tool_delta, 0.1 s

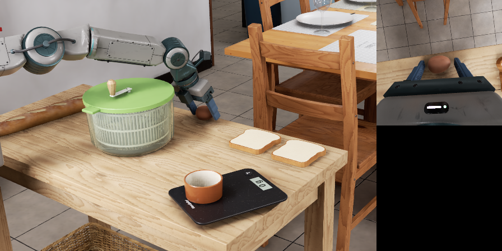R 9 666 1676, 34 89 30, 72 -4 -69, 75. Camera 689, -2 39 92, 100 6 0

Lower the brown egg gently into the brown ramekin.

R500500499500500500497
